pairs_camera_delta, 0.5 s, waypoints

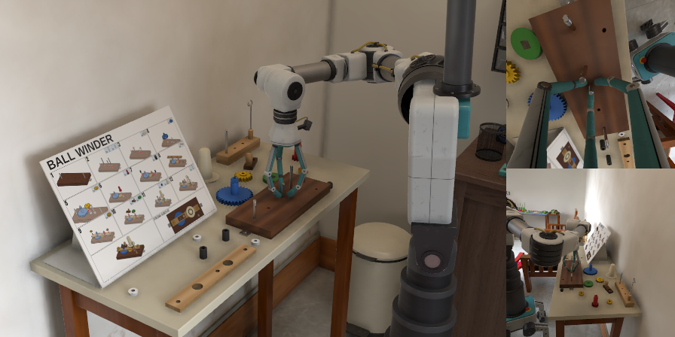R 80 62 1812, 0 90 43, 19 42 -89, 17, tips 0 -15 199, 13 7 200, -13 7 200. Base. Camera 869, 1 -90 -43

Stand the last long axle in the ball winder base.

position x=-1 y=-15 z=-7 rotation rx=-0.1 ry=-0.7 rz=-0.1 grip=+1 thumb thumb_x=+0 thumb_y=+0 thumb_z=+0 index index_x=+1 index_y=+1 index_z=-1 middle middle_x=+0 middle_y=+0 middle_z=+0 | base forward=+0 left=+0 turn_left=+0.0
